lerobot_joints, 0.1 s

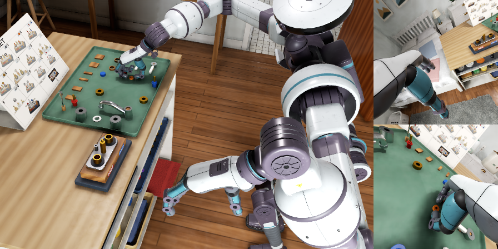R joints 110 59 -86 110 51 -64 58, 778 -261 844, 0 0 -100, 100 2 0, 14, tips 24 34 133, 26 83 135, 9 54 93. L joints 15 78 72 104 87 -108 3, 451 679 1228, 1 0 -100, -100 0 -1, 119, tips 21 14 152, 30 -130 154, 6 -130 154. Torso joints 353. Camera 505 1171 1927, 0 -73 -68, -100 -6 6
{"right_j1.pos": 110.5, "right_j2.pos": 59.1, "right_j3.pos": -85.8, "right_j4.pos": 110.1, "right_j5.pos": 51.0, "right_j6.pos": -63.8, "right_j7.pos": 58.3, "right_grip.pos": 12, "right_thumb_x.pos": 24.5, "right_thumb_y.pos": 34.1, "right_thumb_z.pos": 133.1, "right_index_x.pos": 25.6, "right_index_y.pos": 82.6, "right_index_z.pos": 135.2, "right_middle_x.pos": 8.8, "right_middle_y.pos": 54.3, "right_middle_z.pos": 92.8, "left_j1.pos": 15.3, "left_j2.pos": 77.9, "left_j3.pos": 71.7, "left_j4.pos": 104.3, "left_j5.pos": 87.3, "left_j6.pos": -107.6, "left_j7.pos": 3.1, "left_grip.pos": 100, "left_thumb_x.pos": 21.4, "left_thumb_y.pos": 13.5, "left_thumb_z.pos": 151.9, "left_index_x.pos": 29.9, "left_index_y.pos": -129.6, "left_index_z.pos": 153.6, "left_middle_x.pos": 5.8, "left_middle_y.pos": -130.1, "left_middle_z.pos": 154.5, "t1.pos": 352.7}

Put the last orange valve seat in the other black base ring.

{"right_j1.pos": 110.2, "right_j2.pos": 59.1, "right_j3.pos": -85.9, "right_j4.pos": 110.0, "right_j5.pos": 50.8, "right_j6.pos": -63.6, "right_j7.pos": 58.3, "right_grip.pos": 12, "right_thumb_x.pos": 24.5, "right_thumb_y.pos": 33.4, "right_thumb_z.pos": 133.3, "right_index_x.pos": 25.5, "right_index_y.pos": 82.5, "right_index_z.pos": 135.1, "right_middle_x.pos": 8.8, "right_middle_y.pos": 54.3, "right_middle_z.pos": 92.9, "left_j1.pos": 15.3, "left_j2.pos": 78.0, "left_j3.pos": 71.7, "left_j4.pos": 104.3, "left_j5.pos": 87.3, "left_j6.pos": -107.5, "left_j7.pos": 3.1, "left_grip.pos": 100, "left_thumb_x.pos": 21.4, "left_thumb_y.pos": 13.5, "left_thumb_z.pos": 151.9, "left_index_x.pos": 29.9, "left_index_y.pos": -129.6, "left_index_z.pos": 153.6, "left_middle_x.pos": 5.8, "left_middle_y.pos": -130.1, "left_middle_z.pos": 154.5, "t1.pos": 352.7}
